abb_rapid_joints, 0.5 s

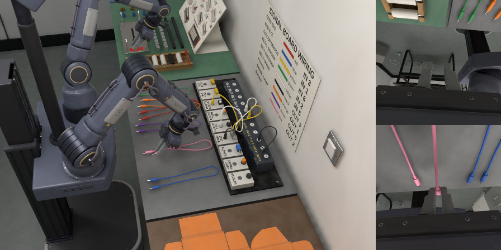R joints -30 50 -22 101 2 66 10, 348 -109 73, -51 -6 -86, 8 -100 2, 11. L joints 13 22 -10 92 -25 94 -12, 319 404 217, -56 0 -83, 1 -100 0, 22. Torso joints 521. Base. Camera 213 -1123 1328, 16 66 -73, 98 -21 3
T_ROB_R: MoveAbsJ [-29.6,50.3,-21.8,101.4,2.0,65.8,9.9], vmax, fine, tool0;
T_ROB_R: g_MoveTo 10.5;
T_ROB_L: MoveAbsJ [13.0,21.6,-10.2,91.9,-25.0,93.7,-12.3], vmax, fine, tool0;
T_ROB_L: g_MoveTo 22.1;
Set_torso [520.7];
Set_base [0.0,0.0,0.0];

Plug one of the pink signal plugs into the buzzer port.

T_ROB_R: MoveAbsJ [-31.7,37.9,-27.6,103.3,-5.6,55.1,9.8], vmax, fine, tool0;
T_ROB_R: g_MoveTo 0.0;
Set_base [-0.1,-0.1,0.0];
